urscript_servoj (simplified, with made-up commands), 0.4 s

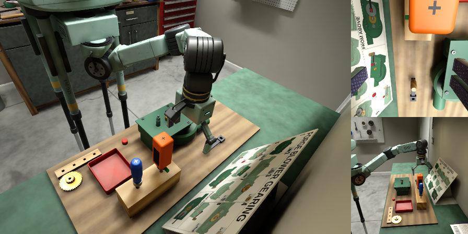R joints -42 114 78 79 69 106 48, 767 -15 208, 1 1 -100, -100 2 -1, 120. Torso joints 615. Camera 994 -318 623, -51 54 -68, 67 74 8
servoj([-0.7299, 1.9823, 1.3545, 1.3853, 1.2061, 1.8450, 0.8398])
rq_move(0)
set_torso([0.615])

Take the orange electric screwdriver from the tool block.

servoj([-0.5475, 2.0512, 1.3579, 1.2292, 1.1677, 1.9065, 0.7942])
